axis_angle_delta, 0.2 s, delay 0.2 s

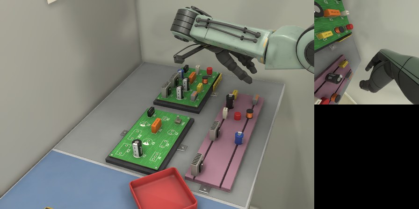R 428 -235 108, -69 -4 -72, 5 -100 0, 23, tips 19 27 149, 19 86 150, 8 52 90, -14 48 79. Base. Camera 217 639 603, 43 -71 -56, -87 -48 -7

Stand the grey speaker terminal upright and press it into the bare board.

position: -1.0 0.0 0.2; rotation: 0.04 -1.00 0.00 17.9; gripper: 2.3; thumb: 0.0 0.0 0.0; index: 0.0 0.0 0.0; middle: 0.0 0.0 0.0; ring: 0.0 0.0 0.0
base: 0.0 0.0 0.0
